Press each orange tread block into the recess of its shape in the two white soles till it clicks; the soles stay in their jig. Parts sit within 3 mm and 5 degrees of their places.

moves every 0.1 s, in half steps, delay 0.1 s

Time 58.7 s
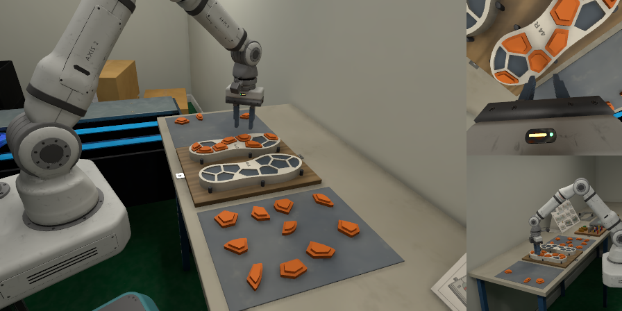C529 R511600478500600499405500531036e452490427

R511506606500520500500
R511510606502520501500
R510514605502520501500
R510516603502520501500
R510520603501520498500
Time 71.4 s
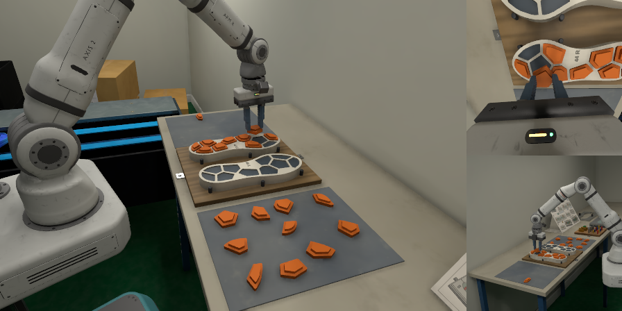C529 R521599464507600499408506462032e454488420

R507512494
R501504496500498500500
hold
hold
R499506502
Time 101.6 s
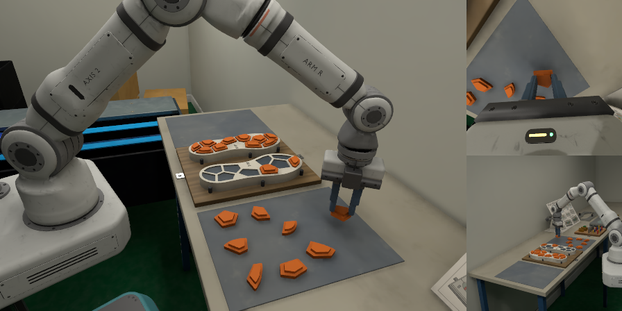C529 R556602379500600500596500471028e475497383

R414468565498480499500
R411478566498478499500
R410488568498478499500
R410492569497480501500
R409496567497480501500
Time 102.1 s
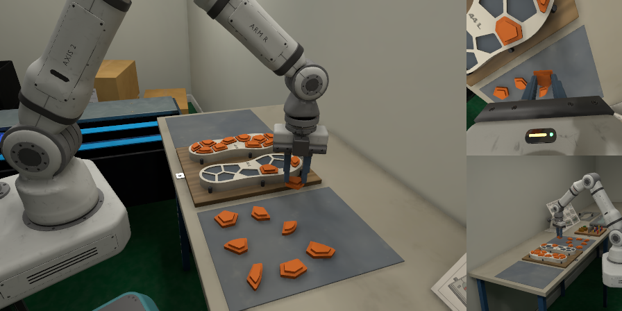C529 R534597396502600498599498489028e460485390

R409500567498480499500
R410504568497480497500
R413506566496480499500
R423510558496482499500
R438514548496484499500
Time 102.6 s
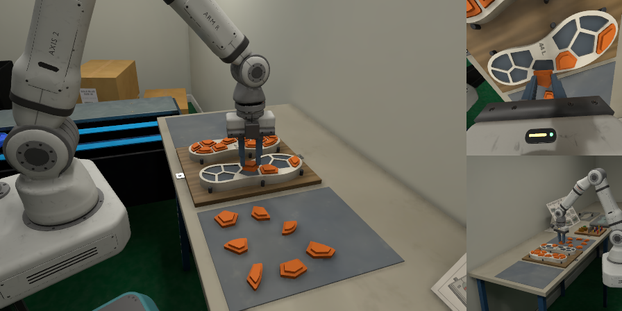C529 R510598414504600495600496508028e443477397

R456514534498488499500
R475514520500494500500
R488508508500498500500
hold
hold
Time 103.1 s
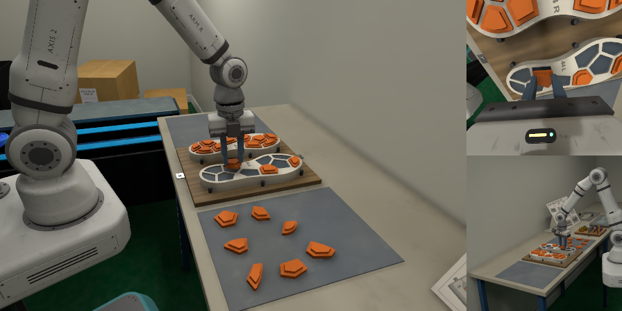C529 R501601420506600493599495515029e438475400

hold
hold
R500508500
R499514502
R499512502
R500508500
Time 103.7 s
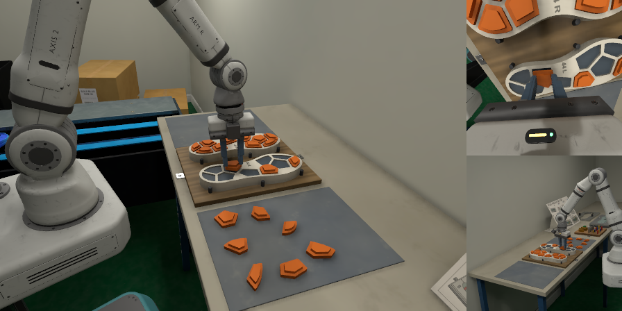C529 R501603421506600493599495515029e440476400

R497504503
R495502507
R496504505504500506500
R500508500509500510500
R503514497510500508500
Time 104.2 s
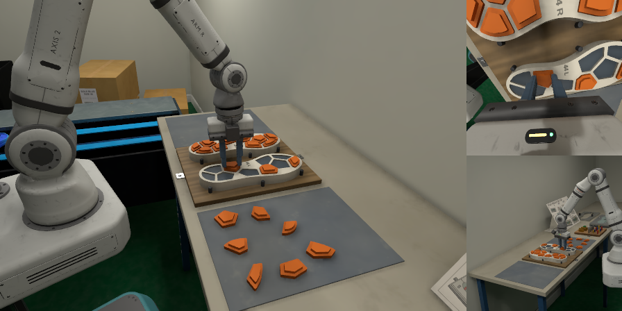C529 R501604421502600497599499515029e441477400

R503520497507500505500
R503530497
R503536497
R503536497
R503534497
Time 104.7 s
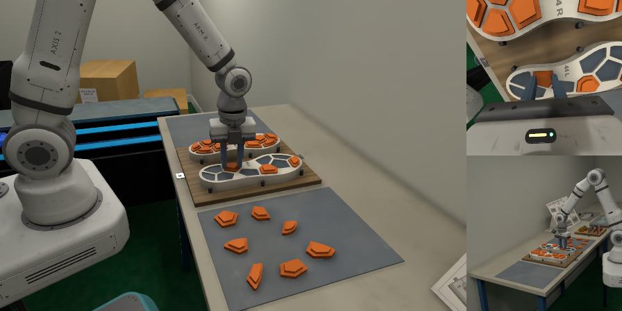C529 R501605421500600500599500515030e443477400

R503522497
R503508497
R503498497
R503492497
hold
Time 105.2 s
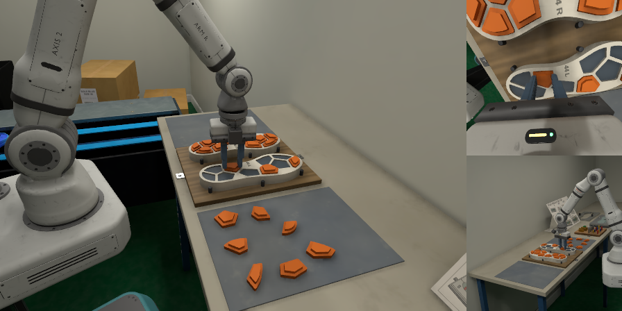C529 R501604421499600500599501516030e442477400

hold
hold
hold
R500502500501502498510
R500502500501502498506
hold
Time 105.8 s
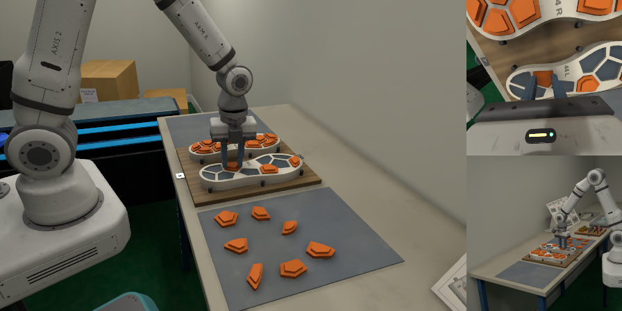C529 R501604421499600500599501515037e442477400

hold
hold
hold
R501498498
R501490492
R499480482500498500511
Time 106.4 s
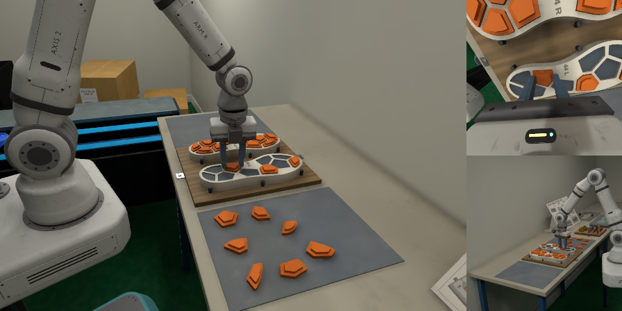C529 R501603420500600500599500515036e441476399

R496478462500492500500
R494484439500484500500
R494496418500476500500
R496506403498468499500
R493516398497464501500
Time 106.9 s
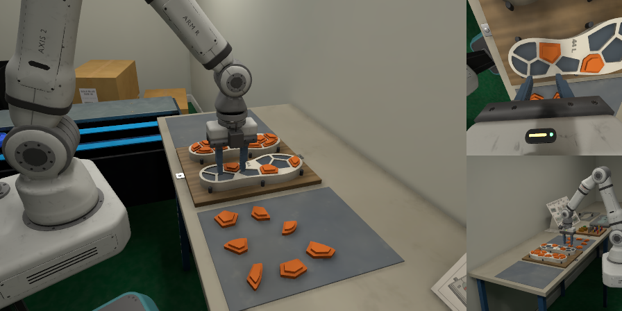C529 R500601405500600500596500529047e437474394

R492522402499464502500
R494526413500468500500
R495526431498474499500
R497524454498482499500
R498520473498488499500
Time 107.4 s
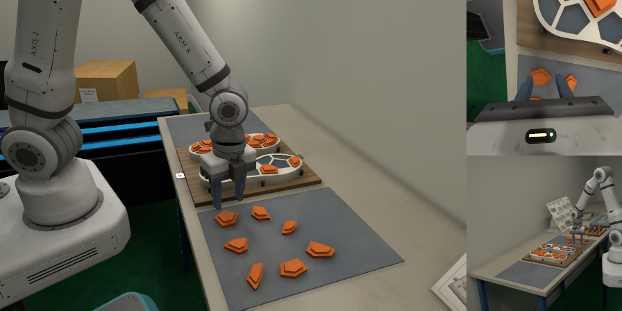C529 R498607382500600500583500556047e441475385

R498512488
hold
hold
hold
R502510501
R502520501
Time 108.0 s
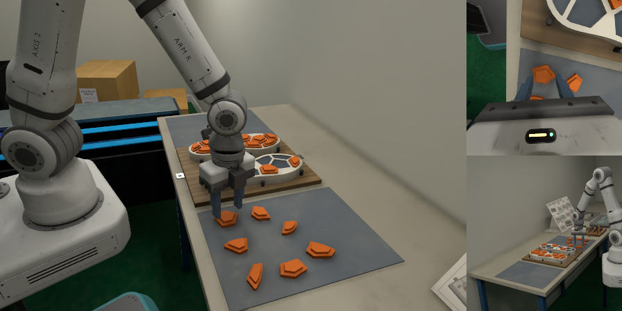C529 R498609380500600500581500558047e443476384

R500520500
R498512499500500500483
R500506500
R500504500
R500502500
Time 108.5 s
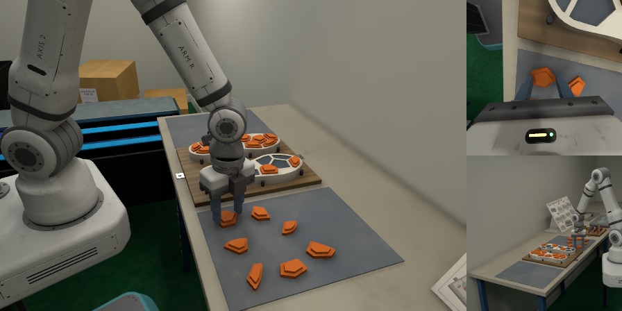C529 R498613380500600500581500558044e445477384

hold
hold
hold
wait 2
R501486503
R504470506500502500500
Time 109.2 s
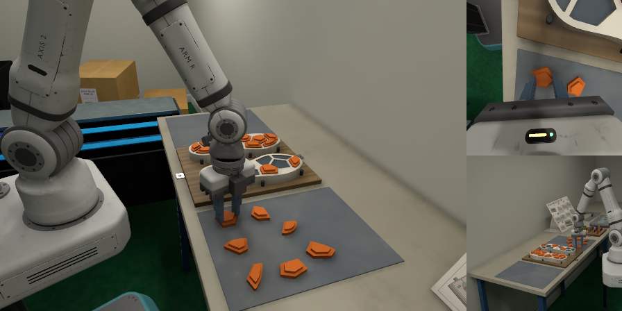C529 R498613380500600500581500558033e445477384

R513456516500512500500
R525448529502522501500
R540448551502534501500
R553454567503546499500
R559466578503550499500
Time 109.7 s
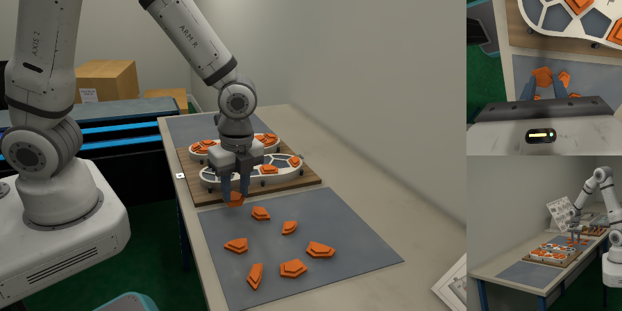C529 R505600389500600500592500540033e440475388

R562478581503552497500
R564488582503552497500
R566494582505552498500
R566500582506550496500
R563506579506550496500
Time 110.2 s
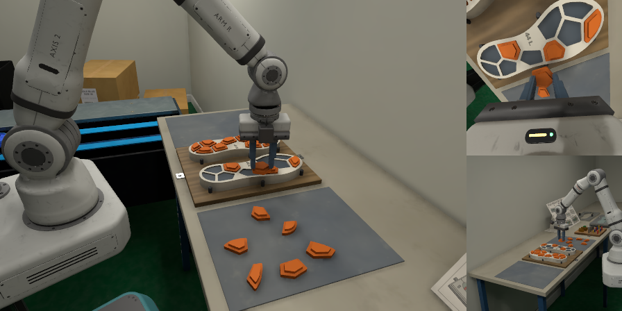C529 R523596411502600502600498492033e451480396

R554514569506544496500
R544518556507538499500
R530520538505526498500
R518520520503516497500
R508512507
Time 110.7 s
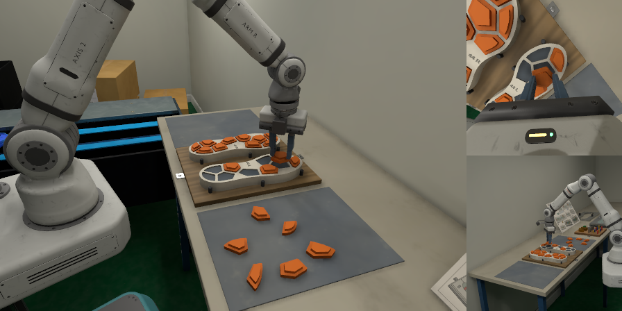C529 R535600426506600505591497459033e460486403

hold
R498498499500500500500
hold
R500500500
R500506500
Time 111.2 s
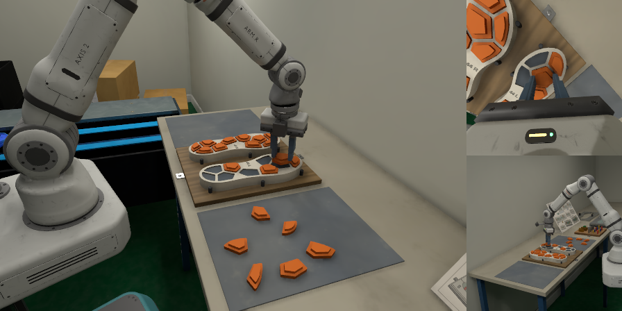C529 R535601427506600505590497457034e460487403

R500512500
R500512500500502500500
R500508500
R497504497
R493504495
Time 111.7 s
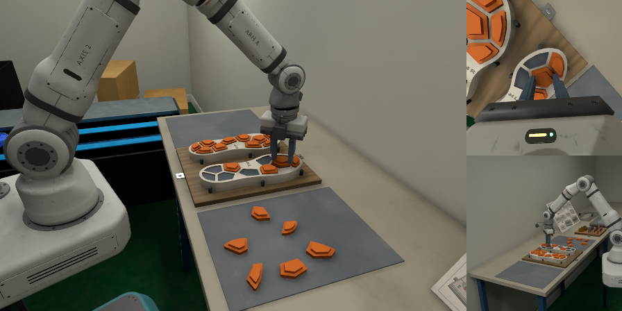C529 R535604427506600505590497457034e461487403

R495504496496500505500
R498506499492500510500
R502512501492500510500
R502520501493500506500
R502528501
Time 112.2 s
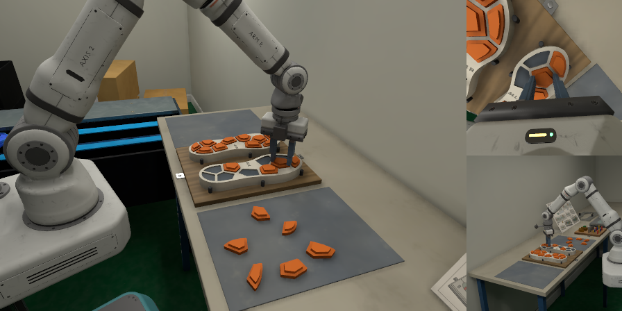C529 R535605426500600500590500457034e464490405

R501536503
R501538503
R502534501
R502520501
R502506501
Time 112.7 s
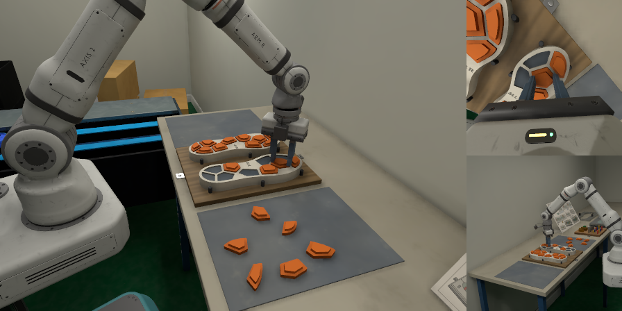C529 R535605426500600500590500457035e464490405

R502498501
R502492501
R502490501
R502492501500500500500
hold
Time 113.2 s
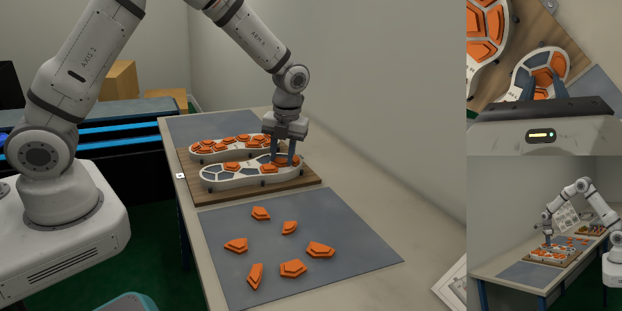C529 R535604427500600500590500457035e464490405

hold
R500502500
R500504500500500500510
R501504498500500500506
hold
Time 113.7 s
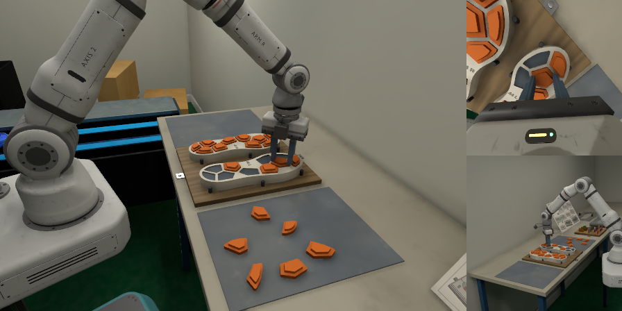C529 R535605427500600500590500457042e464490405

hold
R501500498
R500488494
R501476481500500500503
R504476457500502500500
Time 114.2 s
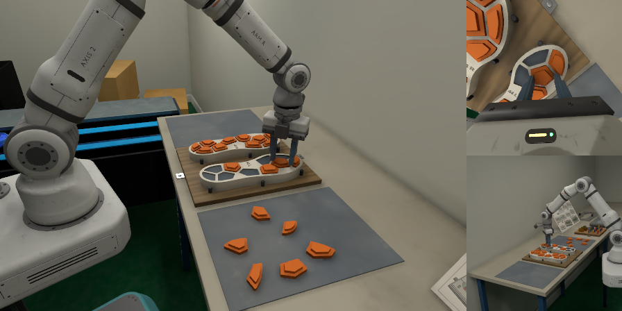C529 R535602425500600500590500457041e463489403

R510480433500506500500
R512488410500510500500
R515496394500512500500
R515502387500512500500
R517508388500512500500
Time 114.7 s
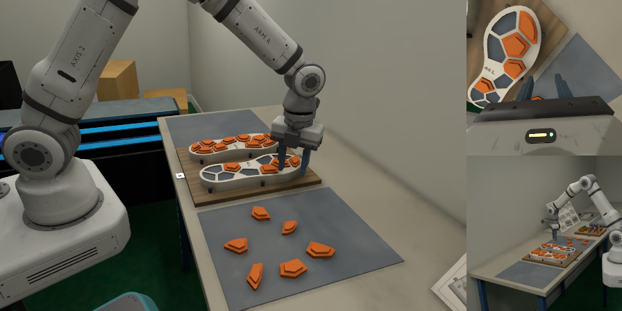C529 R538599403500600500587500450044e462487395

R517512388497512501500
R517516388497514501500
R514518389500514500500
R515520392500512500500
R512522406498510499500
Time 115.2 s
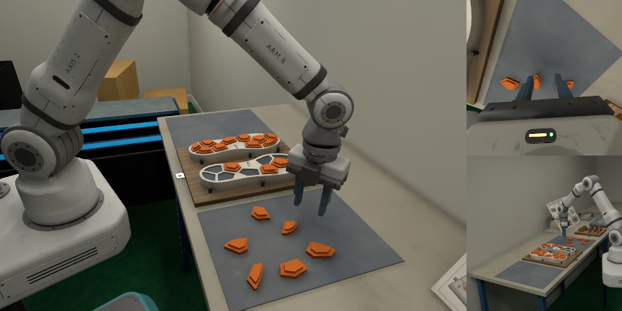C529 R543604370499600501579501439044e468491379

R511522425498510499500
R507520449
R506518468500504500500
R501510486
R500502496
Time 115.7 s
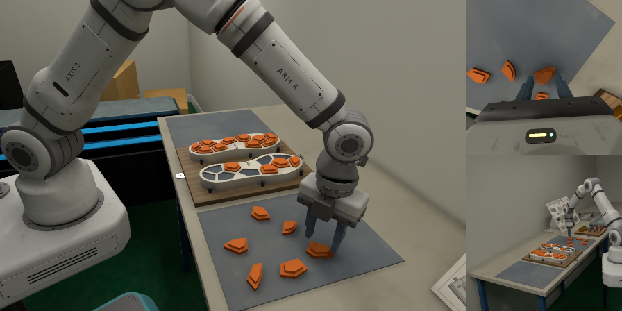C529 R545609357499600500576501434044e472495373

hold
hold
R499510502
R499520502
R500520500
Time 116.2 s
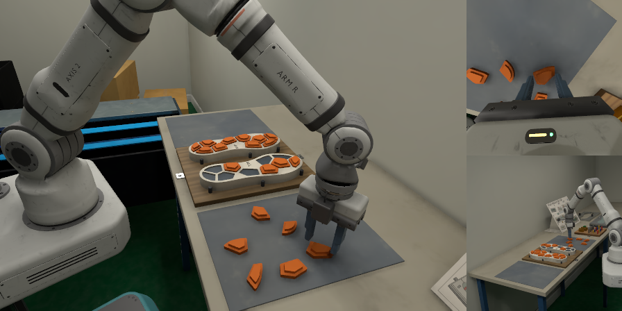C529 R544611357499600500576501435044e472496372

R500514500500500500484
R500506500
R500504500
hold
hold
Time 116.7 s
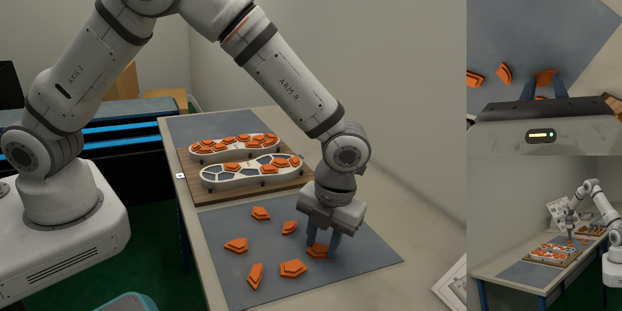C529 R545613357499600500576501435032e473497372

hold
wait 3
R499486504
R496468509500498500500
R492454525498490499500
R488448545498480499500
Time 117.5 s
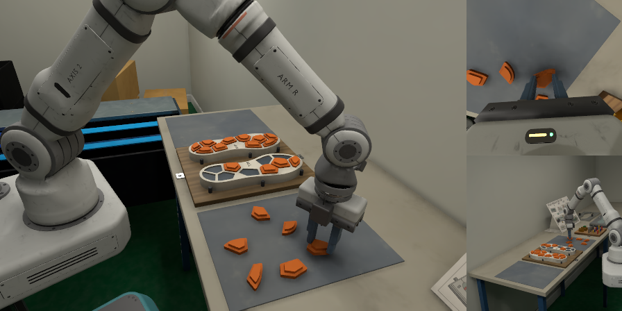C529 R544609358499600500577500436031e470493374

R482448572500470500500
R474454593500460500500
R472464603500456500500
R470474607499456497500
R470484607499456497500
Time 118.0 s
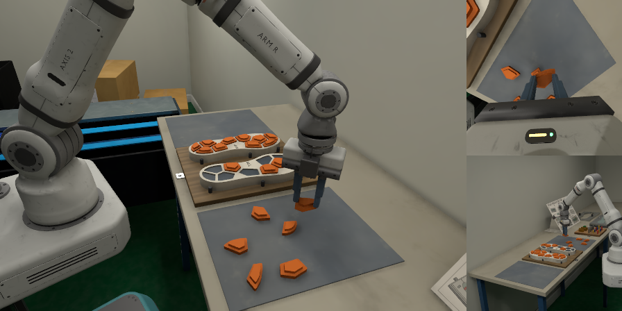C529 R538597381500600499593499465031e460485386

R469488608498454499500
R471494609498454499500
R471498609499456497500
R471504609497456497500
R470510607497456497500
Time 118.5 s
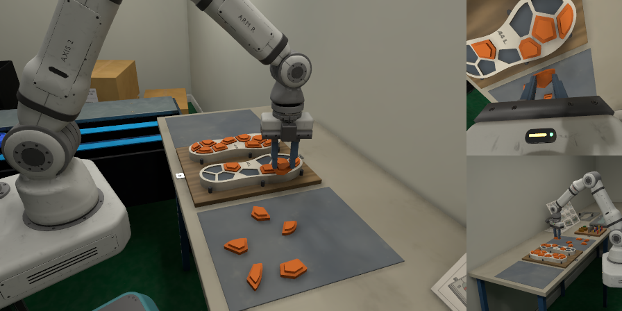C529 R530595411504600497600496507031e453482398

R475516594497462497500
R481520574499468497500
R488524547498476499500
R492522525498486499500
R496514509
